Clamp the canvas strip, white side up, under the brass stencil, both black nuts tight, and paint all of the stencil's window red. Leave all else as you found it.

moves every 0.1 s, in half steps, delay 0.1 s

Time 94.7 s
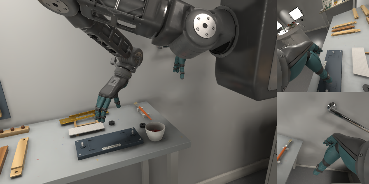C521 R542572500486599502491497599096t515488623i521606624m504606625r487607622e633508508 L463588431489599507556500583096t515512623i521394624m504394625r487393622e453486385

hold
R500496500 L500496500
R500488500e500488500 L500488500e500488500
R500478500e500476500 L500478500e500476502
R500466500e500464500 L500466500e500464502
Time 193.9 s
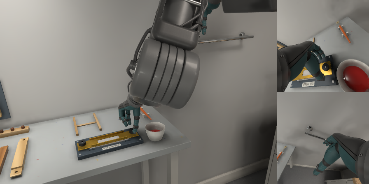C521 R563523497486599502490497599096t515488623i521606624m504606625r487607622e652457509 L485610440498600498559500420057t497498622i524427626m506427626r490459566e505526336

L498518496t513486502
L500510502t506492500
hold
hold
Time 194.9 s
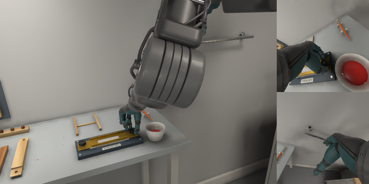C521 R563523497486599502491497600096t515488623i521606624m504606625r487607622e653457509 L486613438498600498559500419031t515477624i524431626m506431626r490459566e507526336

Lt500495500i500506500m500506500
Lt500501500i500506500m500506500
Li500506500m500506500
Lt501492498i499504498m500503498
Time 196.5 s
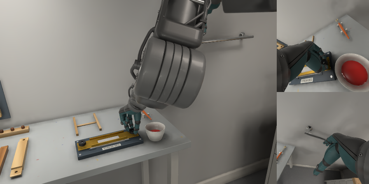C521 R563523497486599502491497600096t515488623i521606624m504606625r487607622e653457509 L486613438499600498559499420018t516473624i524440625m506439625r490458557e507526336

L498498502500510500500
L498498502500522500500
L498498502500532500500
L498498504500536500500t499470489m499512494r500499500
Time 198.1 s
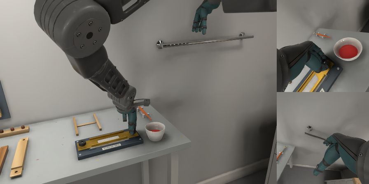C521 R563523497486599502491497600096t515488623i521606624m504606625r487607622e653457509 L485613437498600498493498400017t517473624i523438625m506442624r490457556e468504349

L504496506500514498500t496470488
L504496506500514498500
L504496506500514500500
L506496506502514500500
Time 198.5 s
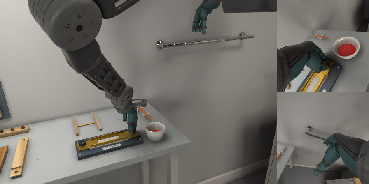C521 R563523497486599502491497600096t515488623i521606624m504606625r487607622e653457509 L485613437498600498484497401017t517473624i523438625m505442624r490457556e464501352

L506496506502514498500
L504496506502514498500
L504496506500514498500t495470489m501507497
L506496506500514500500
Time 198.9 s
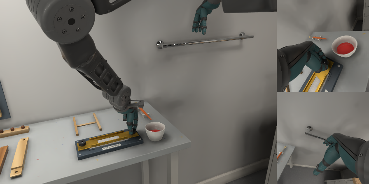C521 R563523496486599502491497600096t515488623i521606624m504606625r487607622e653457509 L485613437498600498476498403017t516473624i523438625m505442624r490457556e461499356

L506496506500512500500
L506496506502512500500
L506496506502512498500
L506496504502514498500
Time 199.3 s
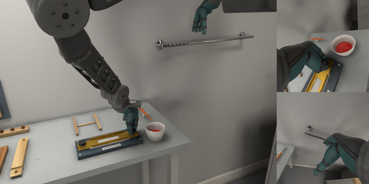C521 R563523497486599502491497600096t515488623i521606624m504606625r487607622e653457509 L485613437498600498469497405017t516473624i523438625m507442624r490457556e458496360

L506496504500512498500t495469488m499506497
L502500502500496500500
hold
hold
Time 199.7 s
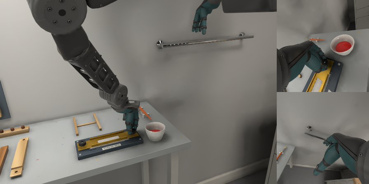C521 R563523497486599502491497599096t515488623i521606624m504606625r487607622e653457509 L485613437498600498468497405017t514472624i523438625m506442624r490457556e457495362

hold
hold
L502500504500512500500
L504500504500520500500
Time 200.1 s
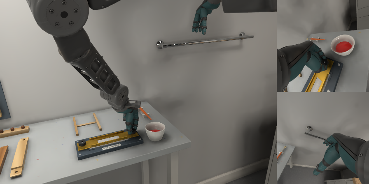C521 R563523497486599502491497600096t515488623i521606624m504606625r487607622e653457509 L485613437498600498468497405017t513472624i523438625m506442624r490457556e457496361

L504500504500522500500
L504500504500518498500t498470489i498516494m500505498
L504500504500514498500
L506500504502514500500
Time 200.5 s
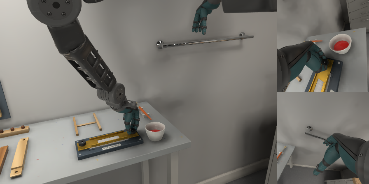C521 R563523497486599502491497600096t515488623i521606624m504606625r487607622e653457509 L485613437499600498456497410017t514473624i523438625m506443624r490457556e454491369

L506500502502514500500
L506500502500516500500
L506500504500518500500
L506502504500518500500
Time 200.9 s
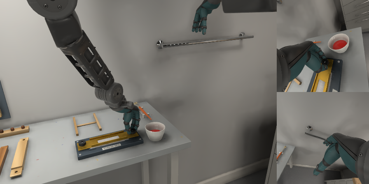C521 R563523497486599502491497600096t515488623i521606624m504606625r487607622e653457509 L485613437498600498448497415017t515473624i523437625m506443624r490457556e451488375

L506502502500516498500
hold
hold
hold
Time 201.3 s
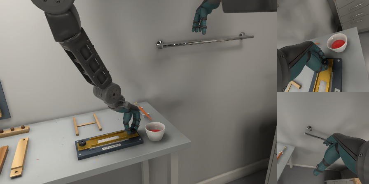C521 R563523497486599502491497599096t515488623i521606624m504606625r487607622e653457509 L484613437499600498442498419017t515473624i523437625m506443624r490457556e450485382

L502500500500500500500
hold
hold
Lt495470488i498518493m500504498
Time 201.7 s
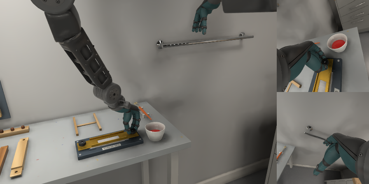C521 R563523497486599502491497600096t515488623i521606624m504606625r487607622e653457509 L484613437499600498443498418017t515472624i523437626m506443624r490457556e450485381

L500500500500500500500
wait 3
Lt497473490i498518494
Lt497487496i499509497m500502499
Lt500501500i500499500m500499500
Lt500502500i500498500m500498500
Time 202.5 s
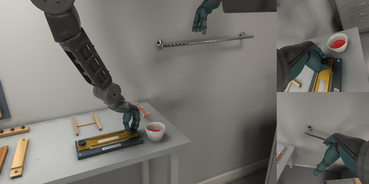C521 R563523497486599502491497600096t515488623i521606624m504606625r487607622e653457509 L484613437499600498444498417018t516472624i523436626m506442625r490457556e450485381

Lt499504500i500496500m500496500
Lt498506499i500493499m500489500r500501503
Lt498505500i500495500r500502506
Lt499501500i501498500r500503507
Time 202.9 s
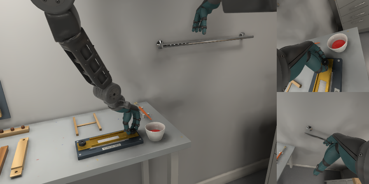C521 R563523497486599502491497600096t515488623i521606624m504606625r487607622e653457509 L484613437499600498443498418027t516476624i523432626m506437625r490457556e450485381

Lr500502506
L502500500500502500500r500501504
L506502502500504500500t500499500r500500503
L506502502500504500500m501500501
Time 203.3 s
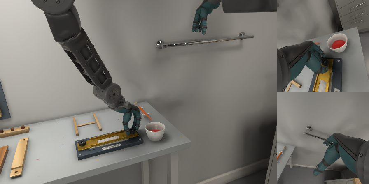C521 R563523497486599502491497600096t515488623i521606624m504606625r487607622e653457509 L484613437499600498442498418033t515478624i524429626m506430625r490460564e450485382

hold
L502486500
L502466500t500499500
L502454508498492500500
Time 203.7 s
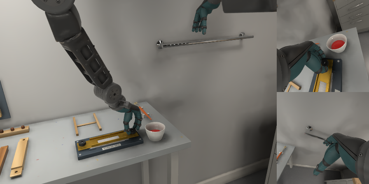C521 R563523497486599502491497600096t515488623i521606624m504606625r487607622e653457509 L485612437499600498441498419033t515478624i524429626m507430626r490460566e450485382

L503454518496478498500
L505464522496470496500
L503478520496470496500
L499492518496474498500
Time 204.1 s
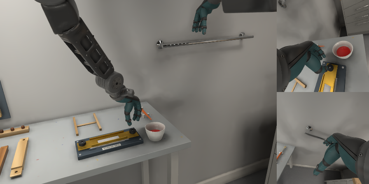C521 R563523497486599502491497599096t515488623i521606624m504606625r487607622e653457509 L486604440500600497449497414032t515477624i524429626m507430626r490460566e450481376

L499496520498476498500
L499496522498476498500
L501496528496466496500
L503496536494454496500
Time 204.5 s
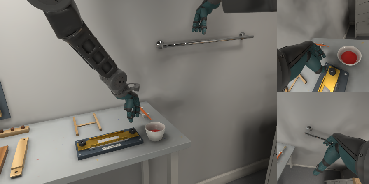C521 R563523497486599502491497600096t515488623i521606624m504606625r487607622e653457509 L486602444503600494469495405032t515477624i524429626m507430626r490460566e451484372

L504496540494446494500
L504494542494446494500
L504494542494446494500
L504496542494446496500e505530522
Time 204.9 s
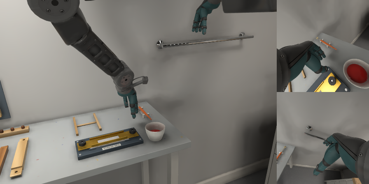C521 R563523497486599502491497600096t515488623i521606624m504606625r487607622e653457509 L487601452509599492503492400032t515477624i524429626m507430626r490460566e452490372

L504496540492446496500
L504494540492446494500
L504496538492444494500
L504500538494444494500
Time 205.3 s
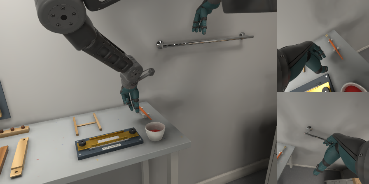C521 R563523497486599502491497600096t515488623i521606624m504606625r487607622e653457509 L488600460514599492536487407032t515477624i524429626m507430626r490460566e454496377

L504504540494446496500
L504508540492446496500
L504510540492446494500
L504510540494446494500
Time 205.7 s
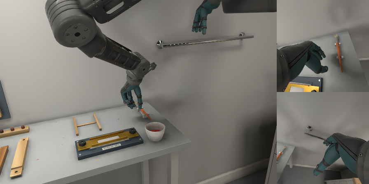C521 R563523497486599502491497600096t515488623i521606624m504606625r487607622e653457509 L489601469522598495571481432032t515477624i524429626m507430626r490460566e457505384

L504512538494446496500
L504512540492446496500e530540549
L504512540492446494500
L502512540492446494500
